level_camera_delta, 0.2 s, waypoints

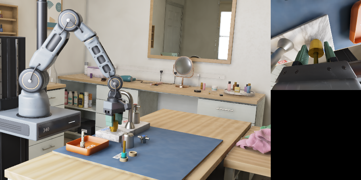R -81 387 1476, 1 100 -1, -64 0 -77, 47. Base. Camera 470, 1 15 99, 100 -5 0

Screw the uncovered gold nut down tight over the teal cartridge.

R499500499501551500460 B500500500
